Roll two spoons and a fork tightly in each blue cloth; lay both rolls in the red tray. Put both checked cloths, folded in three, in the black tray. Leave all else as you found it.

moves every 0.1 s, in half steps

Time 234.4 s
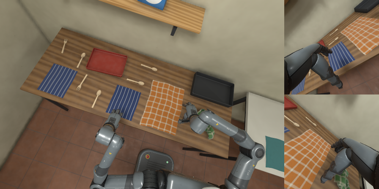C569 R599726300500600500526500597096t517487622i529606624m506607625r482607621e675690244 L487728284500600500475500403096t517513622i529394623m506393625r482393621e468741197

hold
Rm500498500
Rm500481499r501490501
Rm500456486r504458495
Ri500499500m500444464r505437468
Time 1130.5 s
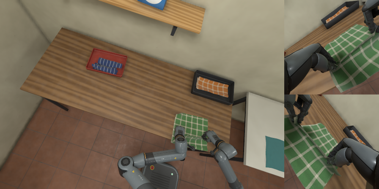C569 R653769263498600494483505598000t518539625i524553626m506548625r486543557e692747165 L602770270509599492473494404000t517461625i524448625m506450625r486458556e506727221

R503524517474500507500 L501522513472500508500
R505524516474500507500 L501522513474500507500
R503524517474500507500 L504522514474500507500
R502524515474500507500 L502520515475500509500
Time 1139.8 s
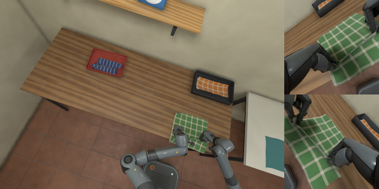C569 R651777260493596474485525596000t518539625i524553626m506548625r486543557e687749168 L601777268502596471474473407000t517461625i524448625m506450625r486458556e509728223

R501502509492500503500 L500502507492500503500
R501504516486500504500 L500504514485500502500
R503506520482500504500 L499506522482500504500
R503506517482500504500 L501506521483500506500
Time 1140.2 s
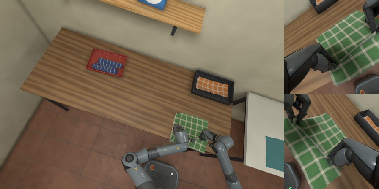C569 R651777262491594467484531594000t518539625i524553626m506549625r486543557e686748173 L601777269501593464475466410000t517461625i524448625m506450625r486458556e512727226

R502502511 L500502512
hold
L499498498500500500500
R501498497500500500500
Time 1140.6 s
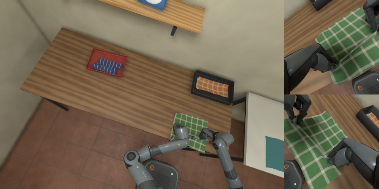C569 R651778263489592461484537592000t518539625i524553626m506549625r486543557e685747176 L601778271499591459476460412000t517461625i524448625m506450625r486458556e514727228

hold
hold
R501500502502500499500t500511496i499492497m500497497r500500501 L501500502502500499500t501488496i499507498m500502498r500500501
R499500503506500499500t499499499i501507501m500508500r500499505 L501500502504500500500t500501498i500495500m500492500r500501505
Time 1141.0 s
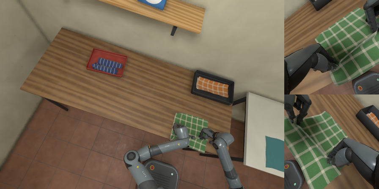C569 R651778263489592461484537592000t518539625i524553626m506549625r486543557e685747176 L601778272499591459475460412000t517461625i524448625m506450625r486458557e514727228

R499500506508500497500t499486499i501515500m500519500r500498508 L500500504506500499500t500513499i501485500m500481500r500503507
R499500506508500497500t499482499i502517500m500522500r500500507 L501500506508500497500t500517499i502481500m500480500r500501506
R499500506506500499500i501515500r500499505 L501500506508500497500t500516500i502483499m500485500r500500506
R500500507506500499500i501508499r500499503 L501502506508500497500i501490499r500500504
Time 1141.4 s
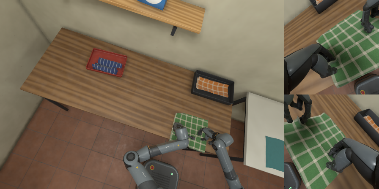C569 R651778265491594466485532593025t517526624i525567626m506568625r487541564e686747175 L601778273500593463475464410024t517473624i525434626m506432624r487460563e513727227

R500500507508500497500i500503499m500502500 L501500506508500497500t500503500m500498500
R499500506508500497500i500500499 L503500505506500499500
R497500507509500499500 L503500505508500497500
R499500506509500499500 L501500506508500497500
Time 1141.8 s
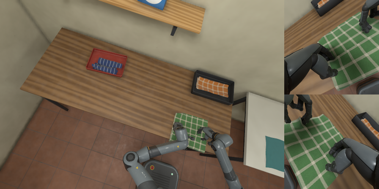C569 R651778266492595471485528595035t517521623i526572625m506572625r487540567e686747174 L602778274502595468474469408035t517479624i526428625m506428624r487460567e512728226

R499500506508500497500 L501498506508500497500
R500498507508500497500 L501498506508500497500
R501494509506500499500 L503496508506500499500
R502488511505502497500 L502488511506500499500
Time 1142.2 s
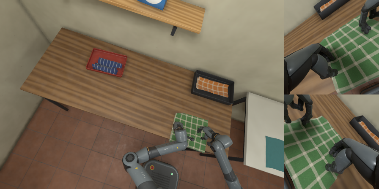C569 R651778268494597477485522597035t517521623i526572625m506572625r487540567e686748173 L602778276503596474474476407035t517479624i526428625m506428624r487460567e512728226

R504480514507508496500 L503478512508500497500
R505472511510514496500 L503472512510500496500
R507462507515518493500 L503462508514500496500
R507454503518524491500 L500454504520500495500
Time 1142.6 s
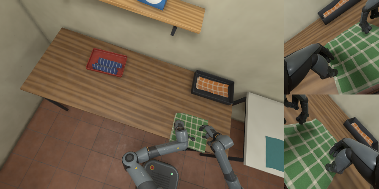C569 R652772271495599485495515599035t517521623i526572625m506572625r487540567e686748174 L603772279506598481473484405035t517479624i526428625m506428624r487460567e511727226

R504452495520528490500 L500450496522500494500
R502452487521528492500 L497452488522500494500e475488487
R502466487516520495500 L497464488517500497500
R501484494508508497500
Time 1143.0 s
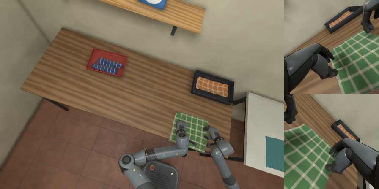C569 R653762270500600500514501599035t517521623i526572625m506572625r487540567e684749171 L603762278510599497473499404035t517479624i526428625m506428624r487460567e507725223

L500498500
R501502502
R500502500i500501500 Li500501500
R499502491504502500500t500494501i501506500m500506500 L500500496503500498500t500505500i500495500m500495500
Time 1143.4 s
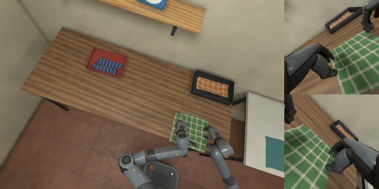C569 R653762270500600500515500599035t517521623i526572625m506572625r487540567e684750170 L603762278510599497473500404035t517479624i526428625m506428624r487460567e506725223

R498502482509504499500t500491501i501509500m500509500 L500502488510500496500t500509500i501491500m500491500
R496502472516504499500t500492500 L501504478517500497500t500508500
R497504462522506498500 L501504471523500495500
R496506455527506498500 L501504467526500493500
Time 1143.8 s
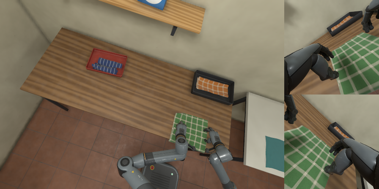C569 R653762266501600509518491598051t517513624i527580625m506581625r487540567e685752161 L603762276512599506473509404050t517486624i527420625m506420624r487460567e504727218

R495506454528506499500 L499504465528502492500
R494506452528506499500 L501506467528502492500
R497506453528508499500e500498413 L502508468526500493500
R496508455528508499500 L502508468526500493500
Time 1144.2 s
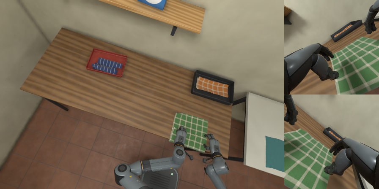C569 R652763255503595532523468592052t517512623i527581625m506581625r487540567e685754142 L603763268518594528473532409052t517487624i527419625m506419624r487460567e500731209

R496510455528508499500 L500508469528500492500
R494512457527506498500 L496512467528500492500e487508456
R493516458527502495500 L494518464526500493500
R492522460526502493500 L491522466524500492500
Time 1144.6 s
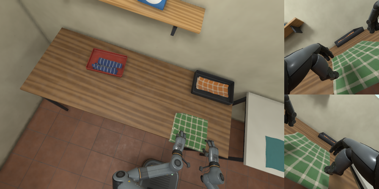C569 R651765247507586551526450582052t517512623i527581625m506581625r487540567e682751123 L603766261523586546475551418052t517487624i527419625m506419624r487460567e498733199

R491528463524502492500 L491524466524500492500
R490528464524500492500 L490526464526500493500
R490530464525498491500e508478460 L490528464526500493500
R490532464525498491500e523478476 L491530466525500491500
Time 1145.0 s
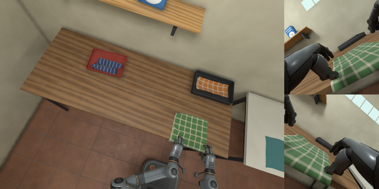C569 R649770240511577563523436573052t517512623i527581625m506581625r487540567e680747112 L601770254527576559477565427052t517487624i527419625m506419624r487460567e496734190

R492534468526500493500 L493532469525500491500
R492538476526500493500 L495536477525500491500
R496542486526500493500 L496542486526500493500
R497546492526498493500 L497546495525500494500
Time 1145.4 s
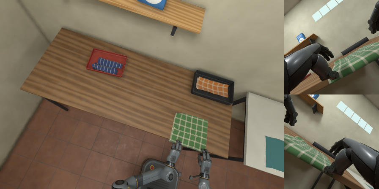C569 R647777234516562577518422560052t517512623i527581625m506581625r487540567e685745113 L600777249531561572482579441052t517487624i527419625m506419624r487460567e498737188

R499546498525498494500 L500544500524500492500
R501542509520500495500 L503540508519500493500
R505534520516500495500 L505536520514500496500
R507524526 L508524528508500497500
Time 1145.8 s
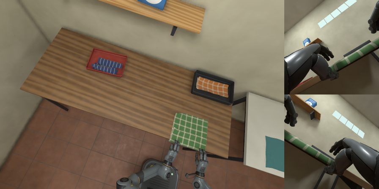C569 R647786235518547586514412545052t517512623i527581625m506581625r487540567e686748121 L600786250534547581486588455052t517487624i527419625m506419624r487460567e504742190

R509512530502500499500 L508512528
R507504526 L506504525
R506502517 L504502518
R504500510 L502500511
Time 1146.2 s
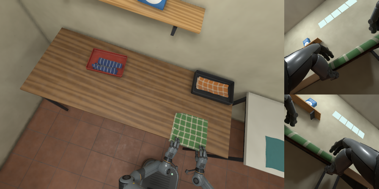C569 R649789240518545587513411543052t517512623i527581625m506581625r487540567e686750126 L601788255535545582487589457052t517487624i527419625m506419624r487460567e507744193

hold
hold
hold
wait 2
L501500497
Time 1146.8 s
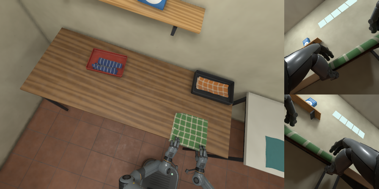C569 R649789241518545587513411543052t517512623i527581625m506581625r487540567e686750126 L602789256535545582487589457052t517487624i527419625m506419624r487460567e507744193

hold
hold
hold
R500492500 L501492502
R501486502 L501484502
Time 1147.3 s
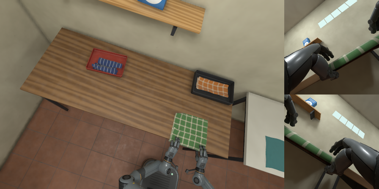C569 R649787241518545587513411543052t517512623i527581625m506581625r487540567e686750126 L602787256535545582487589457052t517487624i527419625m506419624r487460567e507743193

R501482502 L498482501
R500482500 L499482498
R498484497 L499484498
R497486495 L500486496
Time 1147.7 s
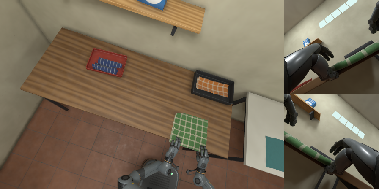C569 R649784241518545587513411543052t517512623i527581625m506581625r487540567e687749124 L602784256534545582487589456052t517488624i527419625m506419624r487460567e505742193

R499486494 L499486494
R499486494 L499486494
R499486494 L499486494
R498486497 L498486497
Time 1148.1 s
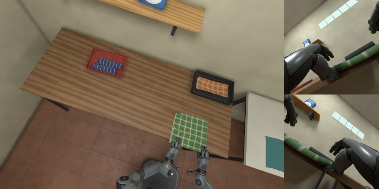C569 R649781240518545587513411543052t517512623i527581625m506581625r487540567e687748123 L601781254534545582487589456052t517488624i527419625m506419624r487460567e504741192

R501488502 L499488503
R503492505 L501490506
R503492508 L501492506
R501494506 L501494506
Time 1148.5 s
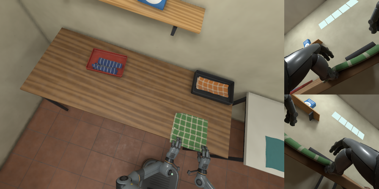C569 R649779241518545587513411543052t517512623i527581625m506581625r487540567e688748122 L601779256534545582487589456052t517488624i527419625m506419624r487460567e503741192

R500496504
hold
hold
hold
R500500500498500501500t500505500i500497500m500496500 L500500500498500501500t500495500i500503500m500503500
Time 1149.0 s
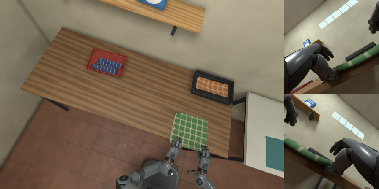C569 R649779241518545587513411543052t517512623i527581625m506581625r487540567e688748123 L601779256534545582487589457052t517488624i527419625m506419624r487460567e503740192

R500500500497500502500t500506500i500495500m500494500e494500490 L501500502495500503500t500493500i500505500m500505500
R500500500494500501500t500506500 L501500502494502501500
R500500500494500501500t500504500i500495500m500494500 L500500500494502501500t500495500i499506500m500505500
R500502500494500501500t500504500i499495500m500494500 L500500500494500501500t500496500i499506500m500505500
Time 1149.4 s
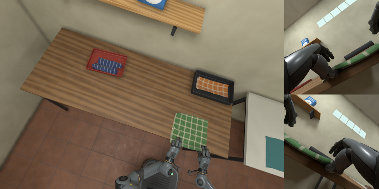C569 R649779241518549585514413547040t517518623i526575625m506574625r487540567e686748121 L602779256534549580485587453039t517481624i526425625m506425624r487460567e502740192

R500500500494500501500i499495500m500494500 L500500500494500501500t500496500i499506500m500505500
R500500500494500501500t500504500i499494500m500494500 L500500500494500501500t500496500i499507500m500505500
R500500500494500501500t500504500i499494500m500494500 L500500500494500501500t500501500i499507500m500505500
R500500500495500503500t500504500i499494500m500494500 L500500500494500501500i499507500m500505500
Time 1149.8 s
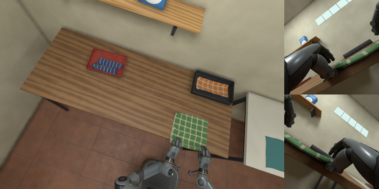C569 R649779241517553583516415551028t517523624i525568625m506566625r487540567e686748120 L602779256534554577484584448030t517479624i525434625m506431624r487460567e501739192

R500500500495500503500t500504500i499494500m500494500 L500500500495500503500i499507499m500505500
R500500500494500501500t500504500i499494500m500494500 L500500500495500503500i499507499m500505500
R500500500494500501500t500505500i499494500m500494500 L500500500494500501500i499506500m500505500
R500500500494500501500t500499500i499494500m500494500 L500500500494500501500i500504500m500505500
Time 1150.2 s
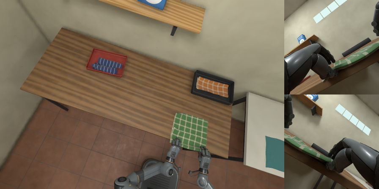C569 R649780241516557581517418555017t517527624i525561625m506559625r487540567e685748119 L602779256533557575483582445025t516481624i525441625m506437624r487460567e501739191

R500498500494500501500t500498500i499494500m500494500 L500500500494500501500i500505500m500505500
R500498500494500501500i499493500m500494500 L499500498494500501500i499506500m500505500
R499500498494500501500i499493499m500494499 L499498498494500501500m500505500
R501502497i499493499m500493499 L499500498i499506500m500505500
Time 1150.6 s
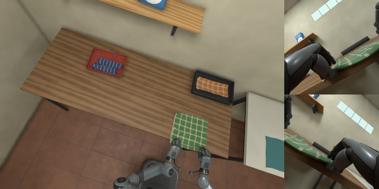C569 R649780241515561578518421558012t517524624i524553625m506552625r487540567e684748117 L601779256532561572482579441019t516481624i524447625m506443625r487460567e500738191

R500504496498500501500t500503500m500498499 L501504497498500501500i499506499m500505500
Rt500508499i500498499m500498499r500500499 L501504497m500505500
R499502498t501512498i500496498m500497498r500500497 L499502498m500505500
Ri500497499 Lm500505500
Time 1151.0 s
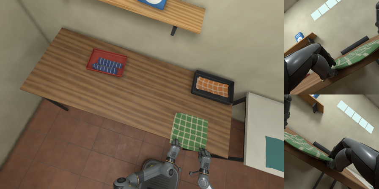C569 R649780240515561578518421559001t517531623i524549624m506549624r487540566e684748117 L601780255532562572482579441014t516481624i524452624m506448625r487460567e500738190

Rm500497499r500500497 Lt501492499m500501499
Rt500505499i500497500r500500497 Lt501487498i500503498m500502498r500500498
Rm500498500r500500497 Lt500490500i500501500m500502500r500499500
Ri500496499r500500497 Lt500494501i500499501r500500501
